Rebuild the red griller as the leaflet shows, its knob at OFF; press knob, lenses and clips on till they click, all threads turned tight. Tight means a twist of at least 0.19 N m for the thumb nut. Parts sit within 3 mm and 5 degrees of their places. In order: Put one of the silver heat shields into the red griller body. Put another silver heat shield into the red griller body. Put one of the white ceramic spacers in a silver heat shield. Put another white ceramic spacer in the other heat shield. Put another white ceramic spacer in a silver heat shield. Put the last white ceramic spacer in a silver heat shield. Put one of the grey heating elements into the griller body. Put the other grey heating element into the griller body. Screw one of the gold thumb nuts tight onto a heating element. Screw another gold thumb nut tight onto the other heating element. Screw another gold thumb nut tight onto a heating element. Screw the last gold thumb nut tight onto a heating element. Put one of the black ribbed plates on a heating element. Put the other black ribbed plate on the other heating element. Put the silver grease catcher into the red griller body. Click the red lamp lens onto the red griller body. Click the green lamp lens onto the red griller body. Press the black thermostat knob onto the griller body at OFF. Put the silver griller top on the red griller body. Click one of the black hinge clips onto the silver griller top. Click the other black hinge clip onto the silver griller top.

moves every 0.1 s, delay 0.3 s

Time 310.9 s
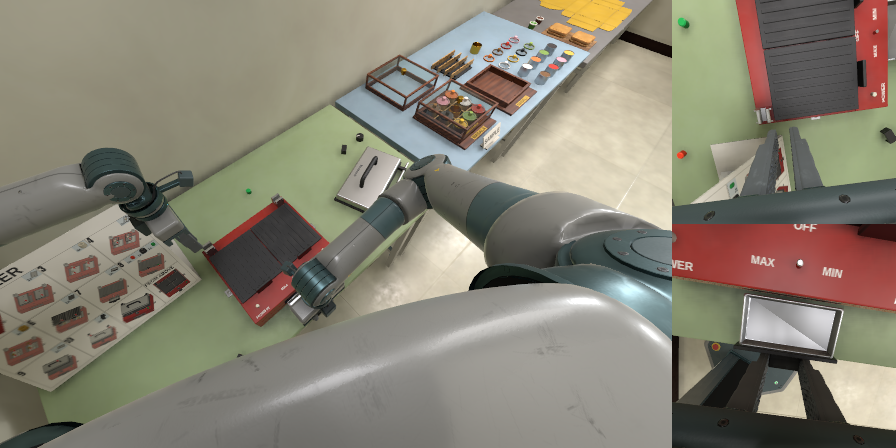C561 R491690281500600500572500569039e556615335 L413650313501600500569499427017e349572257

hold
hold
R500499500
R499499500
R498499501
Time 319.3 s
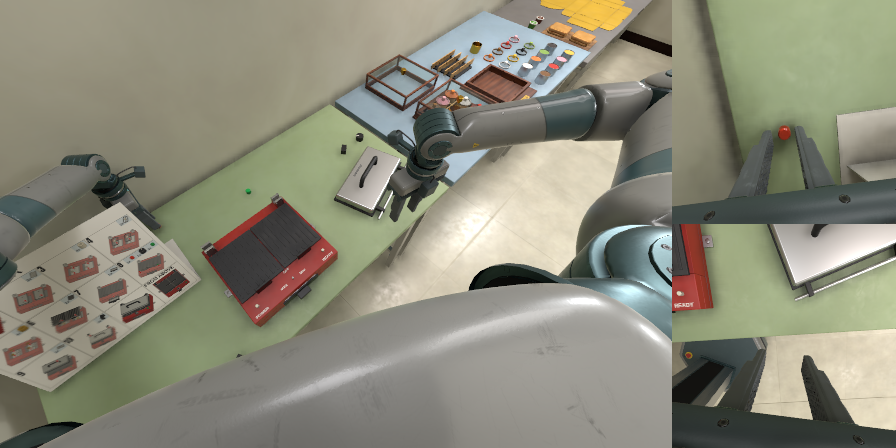C561 R546650336500600500586500552049e629564329 L350690351500600500569500427031e364588274

hold
L501499498500500500469
hold
L501499499500500500500
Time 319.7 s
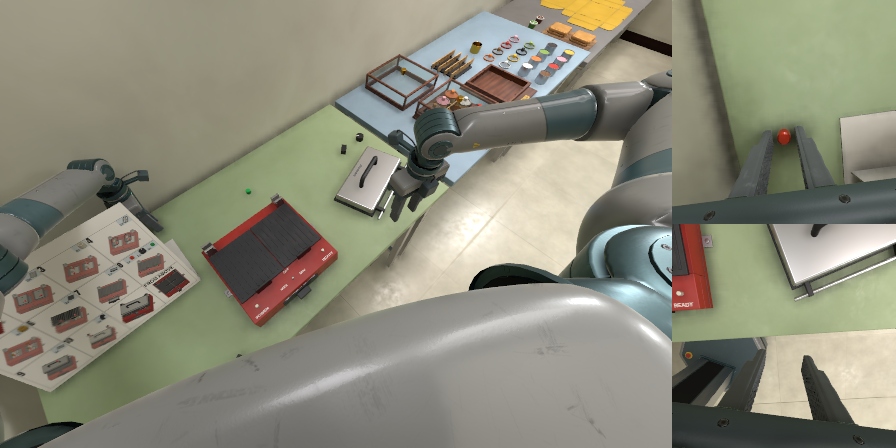C561 R546650336500600500586500552049e629564328 L350693351500600500569500427031e366590274

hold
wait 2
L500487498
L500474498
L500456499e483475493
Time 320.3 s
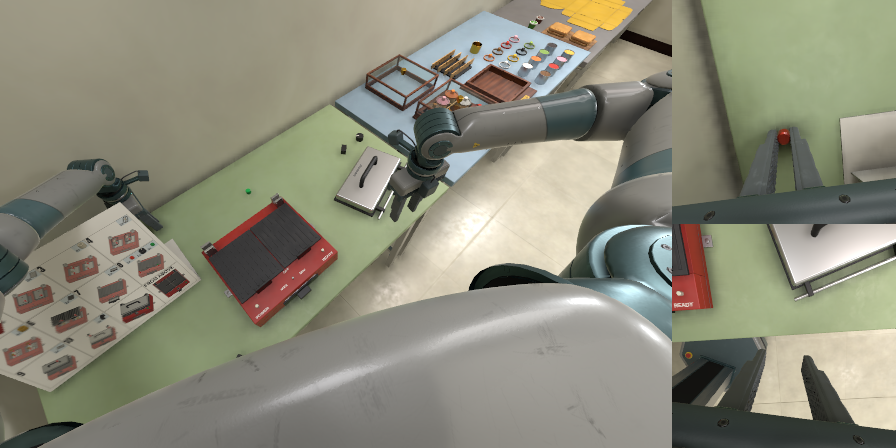C561 R546650336500600500586500552049e629564328 L350693351500600500569500427017e366590274

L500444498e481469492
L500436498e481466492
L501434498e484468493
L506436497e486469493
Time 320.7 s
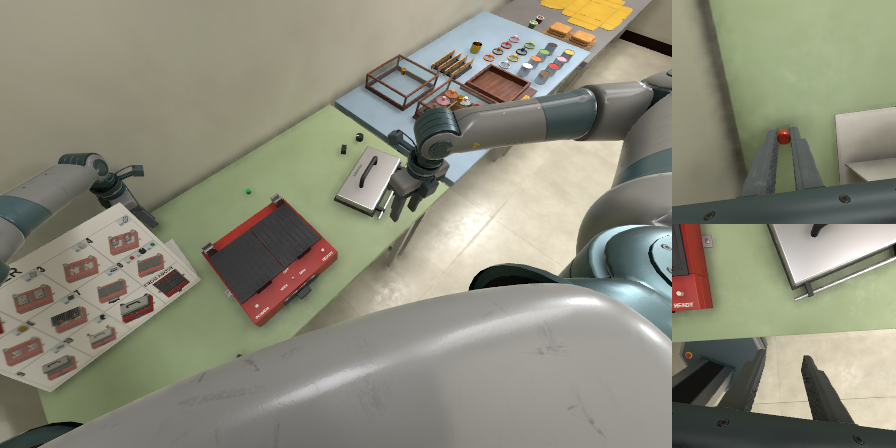C561 R546650336500600500586500552049e629564328 L350686351500600500569501427018e362586272

L514441496
L529456493
R500499499 L545473491
L557491489
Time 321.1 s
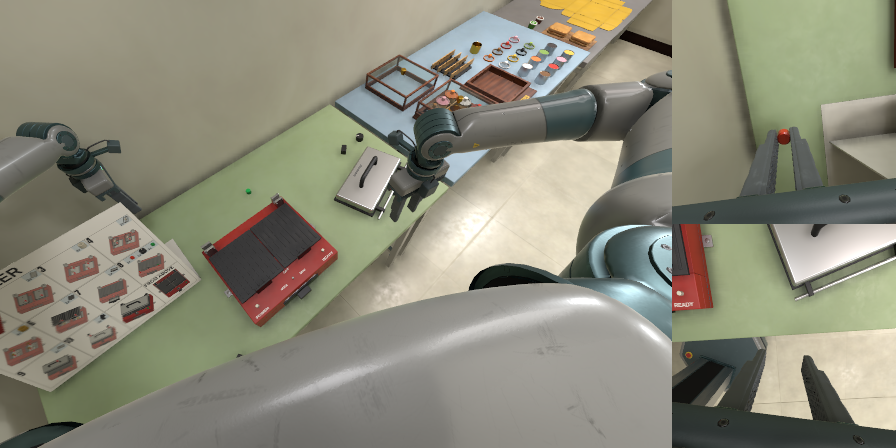C561 R546650336500600500586500552049e629564329 L350663351499600501569501427017e354574267

L562501488
L563508487e506507508
L564510486
L563510484
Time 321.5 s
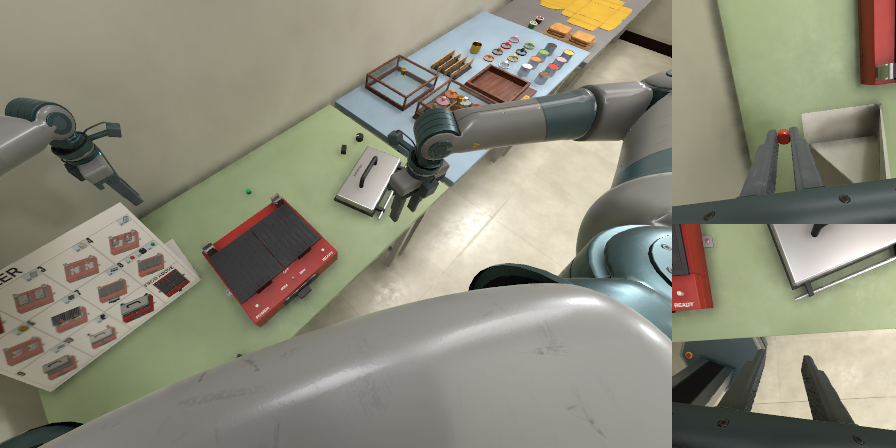C561 R546650336500600500586500552049e629564329 L364651348499600501569501427017e351569265

L562510481
L560510477
L559511473
L556511468
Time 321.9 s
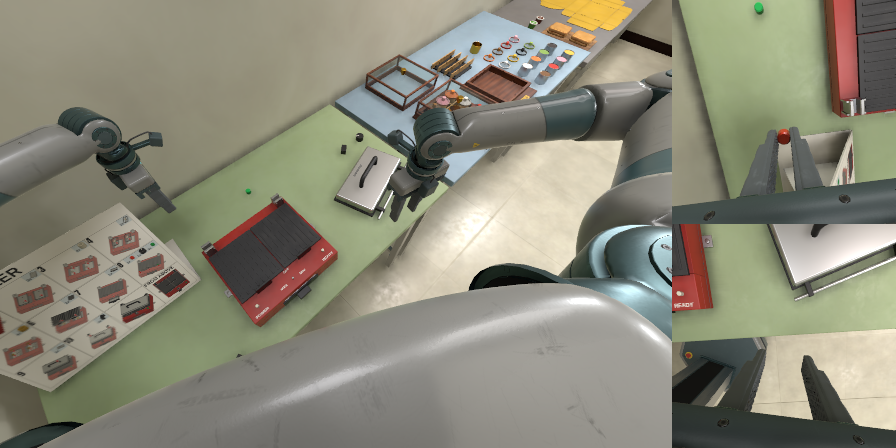C561 R546650336500600500586500552049e629564329 L387655343499600500569501427017e353572266

L553511463e507512505
L549511458
L546510454
L542510450
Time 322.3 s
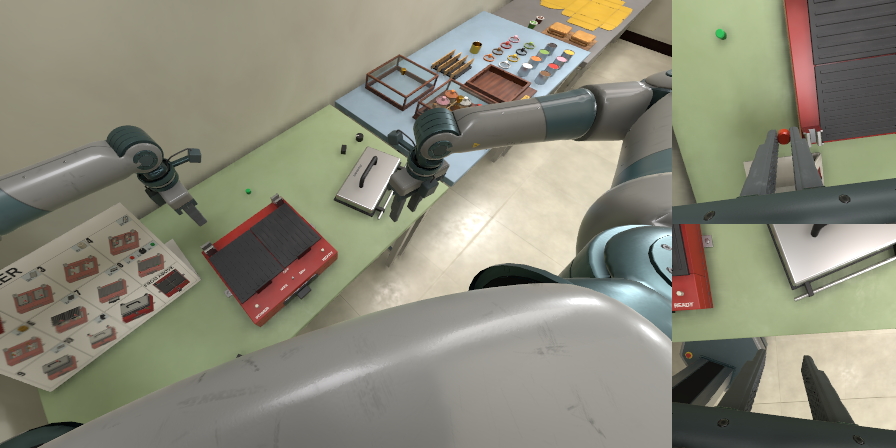C561 R546650336500600500586500552049e629564329 L408659335499600501569501427017e356577269

L539510448
L535510446
L534510445
L533510445
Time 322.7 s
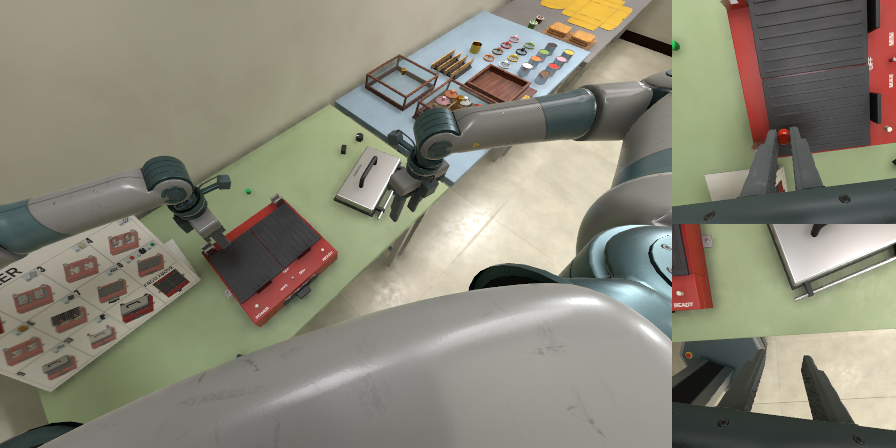C561 R546650336500600500586500552049e629564329 L426663319499600501569501427017e358582269

L531510446e510523498
L528512451e511523498
L524513458
L517514470
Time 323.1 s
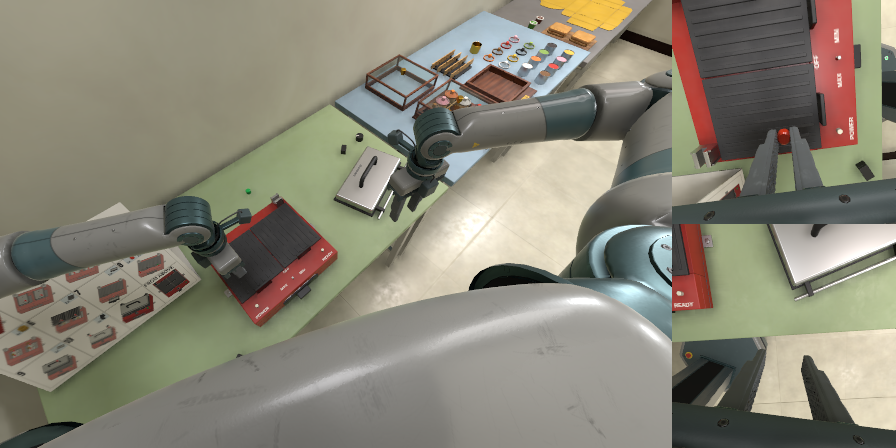C561 R546650337500600500586500552049e629564329 L437666302500600501569501427017e360591267

L509513482
L504508492
L501503496500500499500
L500500498
